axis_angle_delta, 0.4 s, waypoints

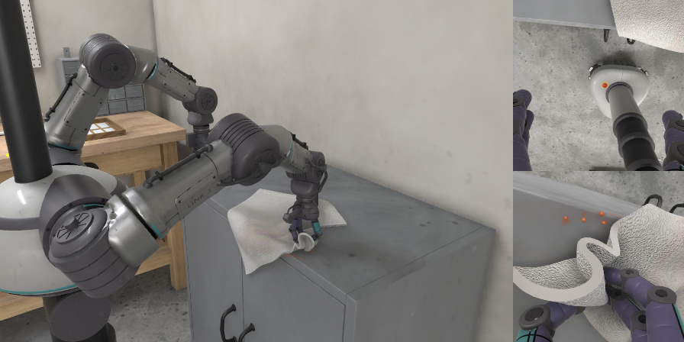R 442 -90 915, 6 1 -100, -35 94 -1, 0, tips 0 -7 95, 8 7 95, -8 1 97. L 342 171 1014, 0 0 -100, 0 -100 0, 83, tips 0 50 96, 8 -49 97, -8 -49 97. Camera -62 -667 1351, 52 78 -34, 83 -56 -1

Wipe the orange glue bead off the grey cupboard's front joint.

right position: 0.0 -0.8 -0.3; rotation: -0.37 0.77 0.52 0.9; thumb: 0.0 3.0 -2.8; index: 0.0 -2.5 -1.7; middle: 0.0 -3.0 -2.5
left position: 0.0 0.0 0.0
